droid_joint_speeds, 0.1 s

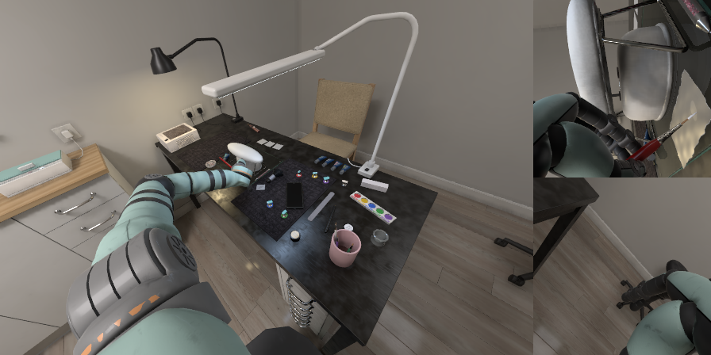R joints 25 15 1 134 67 -143 71, 446 -230 138, 0 0 -100, 100 0 0, 81, tips 13 -10 103, 18 89 104, 3 90 105. L joints 18 76 -32 83 19 -75 79, 452 694 61, -14 77 -62, -89 -38 -26, 5, tips 13 -29 105, 20 -45 106, 6 -48 106. Torso joints 207. Base. Head 46 35. Camera 142 65 586, 46 59 -67, 71 -69 -12

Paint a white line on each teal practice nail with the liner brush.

[0.00, 0.00, 0.00, 0.00, 0.00, 0.00, 0.00, 0.00, 0.000, 0.000, 0.000, 0.000, 0.000, 0.000, 0.000, 0.000, 0.000, 0.02, 0.11, -0.16, 0.09, 0.07, -0.05, 0.15, 1.00, 0.000, 0.000, 0.000, 0.000, 0.000, 0.000, 0.000, 0.000, 0.000, 0.000, 0.000, 0.000, 0.00, 0.00, 0.00]
